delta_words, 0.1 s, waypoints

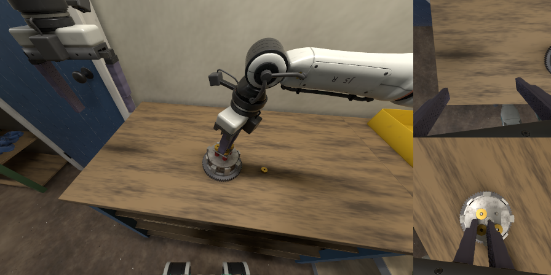R 58 332 281, -15 98 14, 69 0 72, 18. L -270 203 312, 0 100 0, 100 0 0, 128. Base. Head 0 46. Camera 455, 0 72 70, 100 0 0

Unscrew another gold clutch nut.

R down 2 ccw 11 close 18 L down 1 away 1 B500500500 E500499
